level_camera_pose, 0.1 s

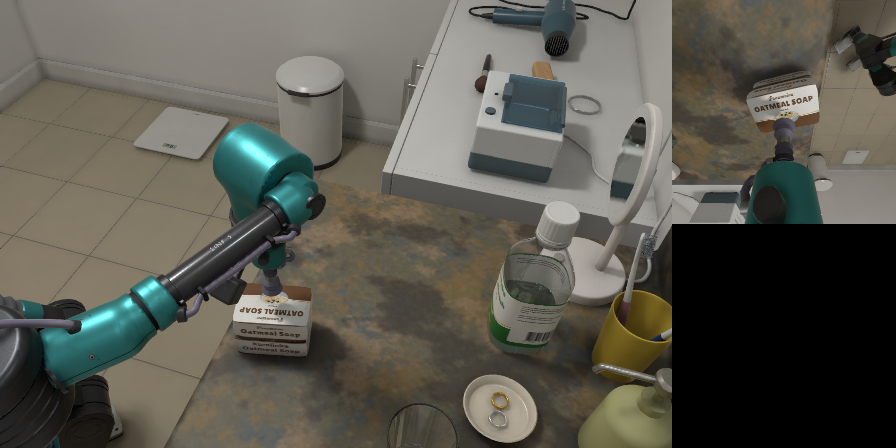R -69 531 426, 0 100 0, -100 0 7, 40. Camera 1450, 1 71 71, 100 -1 0
R483633356500600500400500507040

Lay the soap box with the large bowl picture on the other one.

R483623356500600500400500507040
